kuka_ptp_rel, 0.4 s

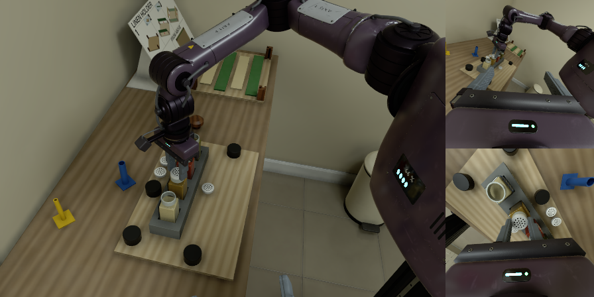R joints 85 67 -103 98 -73 -4 -97, 449 -362 138, 0 0 -100, 61 -79 0, 34. L joints 25 52 -20 113 -67 41 -113, 396 68 370, -18 -97 -16, -90 9 44, 110. Torso joints 822. Camera 473 238 805, -16 -70 -70, -99 16 7

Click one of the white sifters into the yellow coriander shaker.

R: PTP_REL {A1 -0.02, A2 -0.13, A3 0.02, A4 -0.09, A5 -0.04, A6 0.06, A7 0.07}
R: GRIP(54.6)
